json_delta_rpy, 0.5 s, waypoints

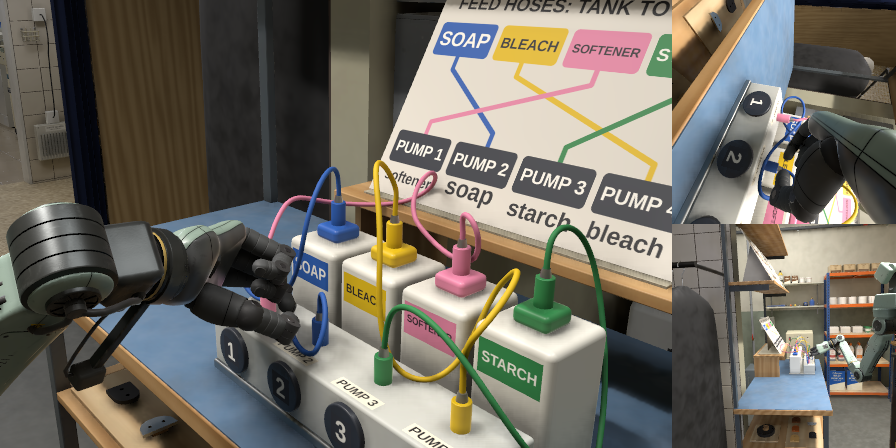R 651 155 119, 76 42 -49, -45 89 6, 8, tips 22 37 128, 24 76 130, 8 52 89, -14 49 79. Base. Camera 904 -453 443, -31 89 -32, 94 33 0

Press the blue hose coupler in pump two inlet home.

{"arm": {"position": {"x": -53.2, "y": -72.2, "z": 57.8}, "rotation": {"roll": 0.0, "pitch": 0.1, "yaw": 0.1}, "grip": 0.22, "thumb": {"thumb_x": 0.0, "thumb_y": -13.1, "thumb_z": 0.7}, "index": {"index_x": -1.2, "index_y": 13.3, "index_z": 0.7}, "middle": {"middle_x": -0.1, "middle_y": 0.2, "middle_z": 1.0}, "ring": {"ring_x": 0.5, "ring_y": 0.1, "ring_z": 0.9}}}
